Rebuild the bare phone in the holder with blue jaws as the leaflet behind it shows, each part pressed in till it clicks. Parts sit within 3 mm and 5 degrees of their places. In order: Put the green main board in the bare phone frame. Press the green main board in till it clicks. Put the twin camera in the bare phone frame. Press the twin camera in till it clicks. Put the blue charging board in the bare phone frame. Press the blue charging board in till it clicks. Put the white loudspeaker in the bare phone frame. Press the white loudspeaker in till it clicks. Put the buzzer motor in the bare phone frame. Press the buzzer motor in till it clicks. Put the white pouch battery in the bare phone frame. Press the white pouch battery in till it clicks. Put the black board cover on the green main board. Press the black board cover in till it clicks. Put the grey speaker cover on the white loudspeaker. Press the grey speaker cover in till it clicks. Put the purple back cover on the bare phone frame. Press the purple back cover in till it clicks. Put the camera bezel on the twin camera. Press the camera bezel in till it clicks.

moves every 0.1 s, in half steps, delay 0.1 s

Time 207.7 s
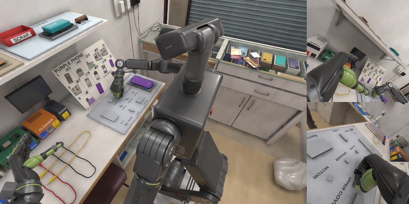C549 R441693434499600499472498404006t517533607i518563608m507544574r490540566l478539560e519651460 L407616310520518596597511478096t515512623i521394624m504394625r487393622l472396602e473666248

R503500499t500496499i500498499
Rt501498498i501497498m500500497r500500497l501500498
hold
Rt500502499i500497499m500500497r500500497l501500497
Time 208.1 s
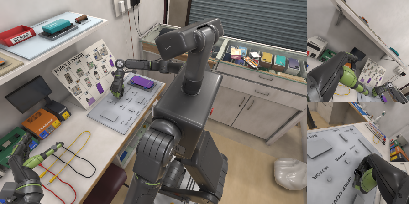C549 R441694434499600499472498404007t517530606i518561607m507544572r490540564l479539559e519651459 L407616310520518596597511478096t515512623i521394624m504394625r487393622l472396602e473666248

R502494501m500500497r500500497
R502490501m500500497l500500498
R502482501m500500497r500501498l500501498
R502478501m500500497r500501498
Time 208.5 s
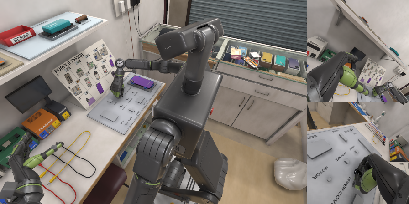C549 R441693434499600498472498404006t518531606i518561608m507544569r490540561l479539556e518651460 L407616310520518596597511478096t515512623i521394624m504394625r487393622l472396602e474666248

R502476501l500501498
R502478501
hold
hold
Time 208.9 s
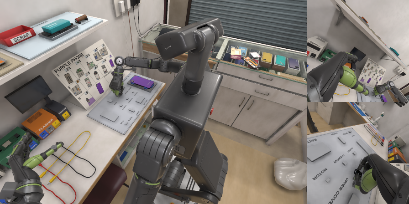C549 R441688434499600499472498404006t518531606i518561608m507544566r490541560l479540554e518649460 L407616310520518596597511478096t515512623i521394624m504394625r487393622l472396602e474666248

R504498500
Rr500501499
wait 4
R503498504
hold
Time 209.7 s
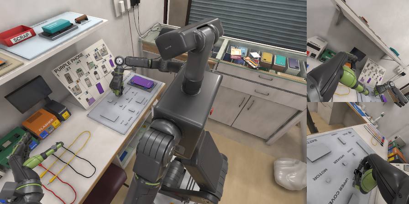C549 R441688434499600498472498404006t518531606i518561608m507544566r490542559l479540553e518649460 L407616310520518596597511478096t515512623i521394624m504394625r487393622l472396602e474666248

hold
hold
R511490517500502500500
R521480538500506500500
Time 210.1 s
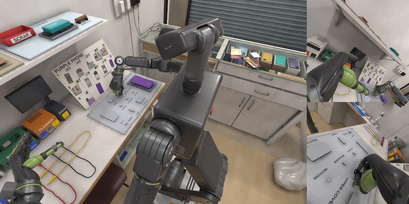C549 R441688435499600498472498404006t518531606i518561608m507544566r490542559l479540553e518649460 L407616310520518596597511478096t515512623i521394624m504394625r487393622l472396602e474666248

R533474558500510500500
R539476569500510500500
R543480578500512500500
R545484579500512500500
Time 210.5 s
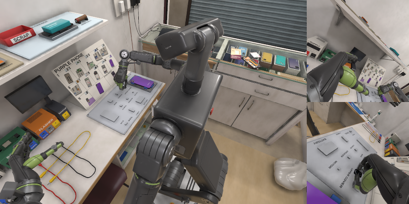C549 R448683448499600499466498406006t518531606i518561608m507544566r490542559l479540553e525647465 L407616310520518596597511478096t515512623i521394624m504394625r487393622l472396602e474666248

R542492576500512500500e541482521
R540498572500512500500
R532502557500510500500
R523504539500506500500
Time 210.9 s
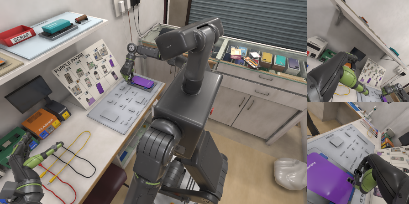C549 R456682464499600499457498410006t518531606i518561608m507544566r490542559l479540553e534643470 L407616310520518596597511478096t515512623i521394624m504394625r487393622l472396602e474666248

R512502520
R505498507
hold
hold
hold
